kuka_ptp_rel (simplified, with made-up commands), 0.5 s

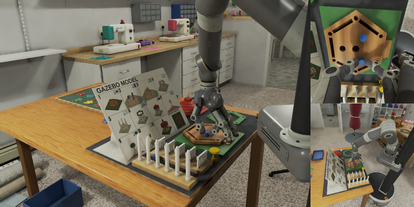R joints -87 46 -57 124 46 52 105, 399 269 68, 0 -1 -100, -63 -78 1, 15, tips 0 -22 176, 30 106 171, 0 17 178, -30 106 170. Torso joints 696. Base. Camera -574 468 527, 94 1 -33, -1 -100 -4

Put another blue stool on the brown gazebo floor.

GRIP(23.6)
SET_thumb({thumb_x 0.0, thumb_y -7.6, thumb_z 1.3})
SET_middle({middle_x 0.0, middle_y 11.0, middle_z 2.5})
